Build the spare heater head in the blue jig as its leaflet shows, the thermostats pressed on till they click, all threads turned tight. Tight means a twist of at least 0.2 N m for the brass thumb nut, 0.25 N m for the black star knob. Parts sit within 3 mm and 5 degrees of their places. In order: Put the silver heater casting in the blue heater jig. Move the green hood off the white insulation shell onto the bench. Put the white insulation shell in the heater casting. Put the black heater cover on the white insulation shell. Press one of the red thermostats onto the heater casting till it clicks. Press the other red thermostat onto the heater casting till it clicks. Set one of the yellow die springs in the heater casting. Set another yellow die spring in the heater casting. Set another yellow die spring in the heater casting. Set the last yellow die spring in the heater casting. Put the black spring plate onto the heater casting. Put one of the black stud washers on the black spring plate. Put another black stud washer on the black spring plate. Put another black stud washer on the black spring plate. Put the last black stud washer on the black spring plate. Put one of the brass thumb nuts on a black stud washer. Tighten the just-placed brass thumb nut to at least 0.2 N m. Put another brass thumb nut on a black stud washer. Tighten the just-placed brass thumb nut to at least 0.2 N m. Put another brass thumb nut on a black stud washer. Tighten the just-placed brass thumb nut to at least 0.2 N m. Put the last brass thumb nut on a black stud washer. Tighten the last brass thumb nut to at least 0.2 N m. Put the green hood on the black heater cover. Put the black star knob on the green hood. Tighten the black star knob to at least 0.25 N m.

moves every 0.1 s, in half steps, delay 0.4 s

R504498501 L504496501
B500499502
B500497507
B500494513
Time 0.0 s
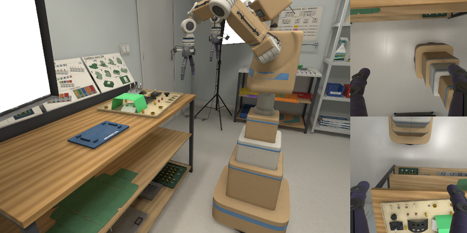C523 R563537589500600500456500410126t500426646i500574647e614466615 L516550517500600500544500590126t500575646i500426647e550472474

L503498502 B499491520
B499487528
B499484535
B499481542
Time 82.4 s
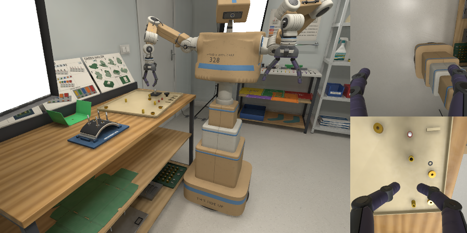C523 R459581602500600500590500456027t500477646i500521647e463484650 L625550487500600500410500543126t500575646i500426647e667472520

B487500500
hold
hold
hold
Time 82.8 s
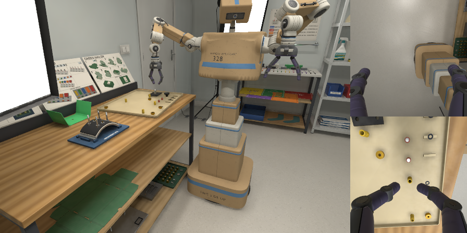C523 R465581615500600500590500456027t500477646i500521647e469484662 L631550500500600500410500543126t500575646i500426647e673472533

hold
hold
hold
hold
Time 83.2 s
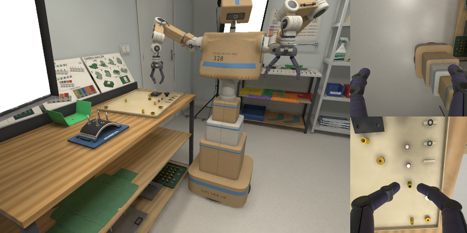C523 R465581615500600500590500456027t500477646i500521647e470484663 L631551500500600501410500543126t500575646i500426647e674472534

hold
R503516502
R502536504
R502554504
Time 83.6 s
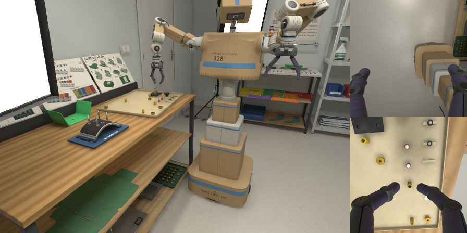C523 R466581616500600500590500456027t500477646i500521647e470484664 L631550501500600500410500543126t500575646i500426647e674472534

R502562504
R504568505
R504570505
R502568504
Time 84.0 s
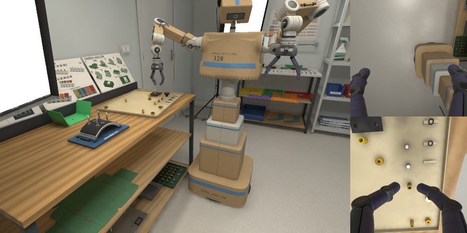C523 R466588616501600500590499456027t500477646i500521647e467488662 L631550500500600500410500543126t500575646i500426647e674472534

R502564504
R503560502
R503550502
R503536502
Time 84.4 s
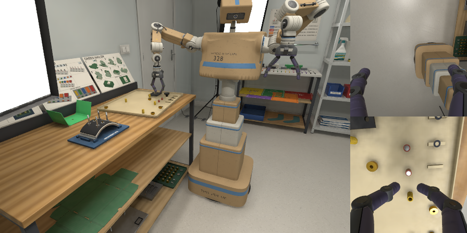C523 R466601616501600500590500456027t500477646i500521647e463496657 L631550500500600500410500543126t500575646i500426647e674472534

R502524501
hold
R502502501
hold
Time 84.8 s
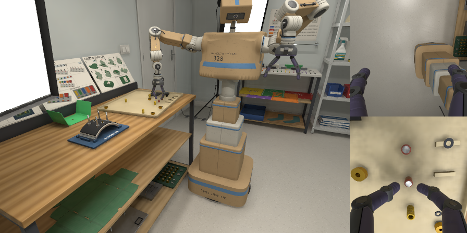C523 R466614617500600500590500456027t500477646i500521647e461502652 L631550500500600500410500543126t500575646i500426647e674472534

hold
Rt500505500i500495500
hold
Rt500506500i500495500
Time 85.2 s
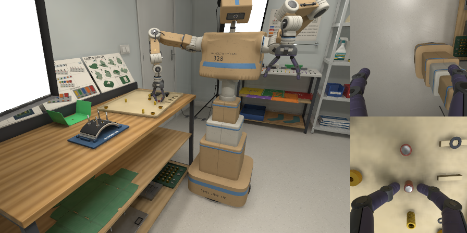C523 R466616617500600500590500457027t500477646i500521647e461503652 L631550500500600500410500543126t500575646i500426647e674472534

Rt500506500i500495500
Rt500505500i500495500
Rt500506500i500495500
Rt500503498i500496498
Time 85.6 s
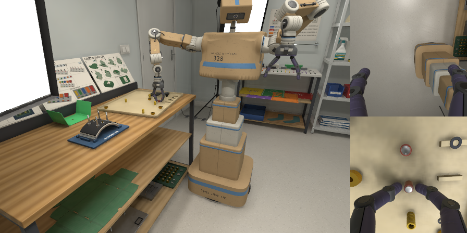C523 R466616617500600500590500456018t500482646i500517647e461503652 L631550500500600500410500543126t500575646i500426647e674472534

Rt500508496i500489495
Rt500512494i500481491
R502496501t500513494i500481491
R502492501i500481492
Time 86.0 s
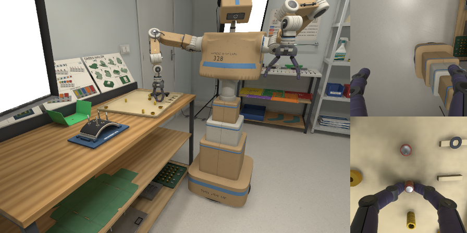C523 R466616617500600500590500456012t500486647i500515647e461503652 L631550500500600500410500543126t500575646i500426647e674472534

R502476501t500512495
R502454501
R503426502
R500402500
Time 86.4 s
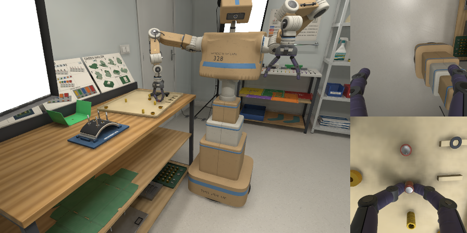C523 R466616617500600500590500456010t500487645i500514646e461503652 L631550500500600500410500543126t500575646i500426647e674472534

R493390492
R482392481
R466404462
R451424446503498500500
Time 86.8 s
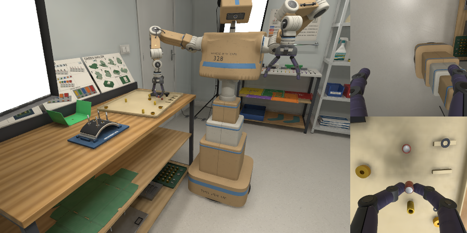C523 R466600616500600499590499457010t500487645i500514646e463497659 L631550501500600500410500543126t500575646i500426647e674472534

R437448433
R437472431
R447488443
R464494461
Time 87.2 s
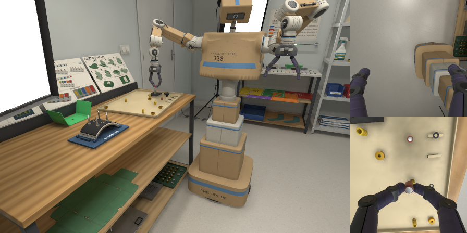C523 R457582607500600500590500457010t500487645i500514646e468485656 L631550500500600500410500543126t500575646i500426647e674472534

R480496480498500503500
hold
hold
hold
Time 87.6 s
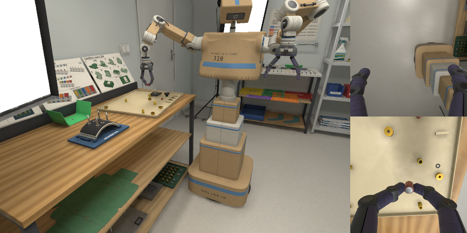C523 R448580597501600501590499457010t500487646i500514646e469483642 L631550500500600500410500543126t500575646i500426647e675472534

hold
B502500500
B505500500
B510500500
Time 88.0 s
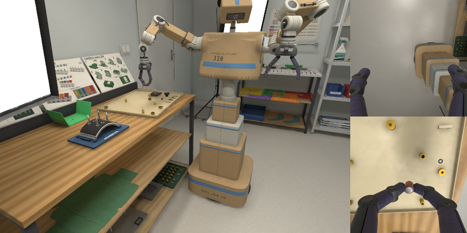C523 R447580596500600500590500457010t500487646i500514646e469483641 L631550500500600500410500543126t500575646i500426647e675472534

B514500500
R501498498 B518500500
B522499499
B526499499
B530500500
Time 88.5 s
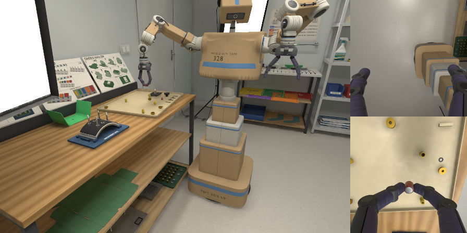C523 R445580593500600500590500457010t500487646i500514646e467483638 L630550497500600500410500543126t500575646i500426647e673472530

B533500500
B536499500
B539499500
B542499499
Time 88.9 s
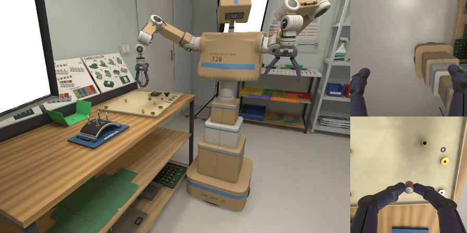C523 R441580585500600500590500457010t500487646i500514646e463483628 L625550489500600500410500543126t500575646i500426647e668472521

B544499499
B546500500
B547500500
B548499499
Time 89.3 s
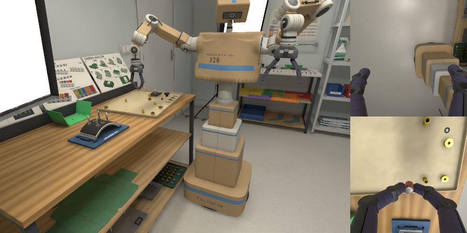C523 R433580570500600500590500457010t500487646i500514646e455483614 L618550474500600500410500543126t500575646i500426647e661472507

B550499499
B550499500
B550499500
B550499499
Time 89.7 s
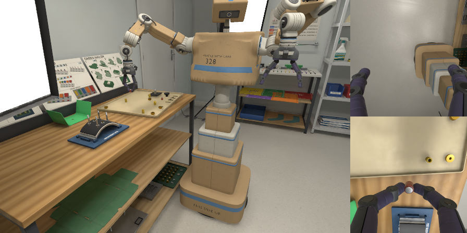C523 R424580553500600500590500457010t500487646i500514646e447483597 L609550456500600500410500543126t500575646i500426647e652472489

B548499499
B549499499
B546500500
B545500500
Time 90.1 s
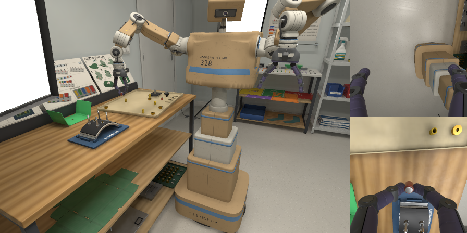C523 R415580534500600500590500457010t500487646i500514646e437483579 L599550437500600500410500544126t500575646i500426647e643472471

B543499500
B541499499
B537499499
B535500500
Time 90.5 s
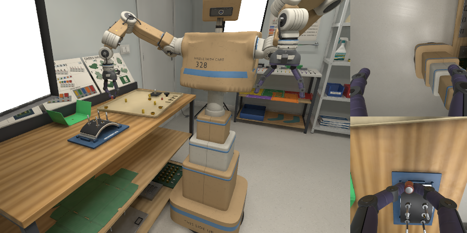C523 R407581519500600500590500457010t500487646i500514646e429483562 L591550422500600500410500544126t500575646i500426647e634472453

B532500500
B528500500
B524499500
B520499500
